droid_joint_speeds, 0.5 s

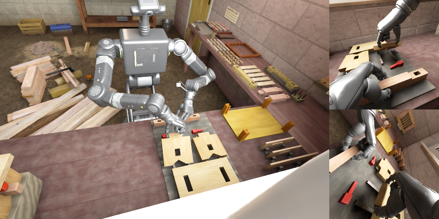R joints 78 12 -67 78 71 -63 -34, 572 73 116, 34 -2 -94, 6 100 0, 45, tips 16 5 125, 15 85 125, 7 45 63, -10 42 56, -22 42 51. L joints 21 50 -29 132 36 -62 64, 423 141 55, 9 -50 -86, -100 -1 -9, 21, tips 15 -27 124, 24 -64 125, 6 -63 126, -10 -43 56, -22 -42 51. Torso joints 246. Base. Camera 983 -146 792, -64 22 -73, 24 97 8

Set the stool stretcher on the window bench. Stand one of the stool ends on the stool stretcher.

[0.29, 0.02, 0.11, -0.21, 0.15, -0.21, 0.12, 0.70, 0.000, 0.000, 0.000, 0.000, 0.000, 0.000, 0.000, 0.000, 0.000, 0.000, 0.000, 0.000, 0.000, 0.000, 0.000, 0.01, 0.00, 0.00, 0.01, 0.00, -0.01, 0.00, 0.93, 0.000, 0.000, 0.000, 0.000, 0.000, 0.000, 0.000, 0.000, 0.000, 0.000, 0.000, 0.000, 0.000, 0.000, 0.000, -0.002, 0.000, 0.000, 0.000]
